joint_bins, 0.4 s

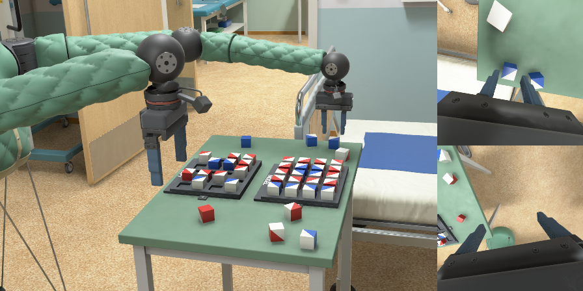R joints 100 52 -88 90 -84 100 -142, 847 -373 269, 0 0 -100, 0 -100 0, 110. L joints 91 34 -101 43 98 -84 -82, 1046 482 61, -1 1 -100, -100 1 1, 46. Torso joints 539. Camera 1277 -1334 695, -30 89 -35, 95 30 -5

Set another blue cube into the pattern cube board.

128 128 128 128 128 128 128 255 127 127 129 124 129 128 125 106 128
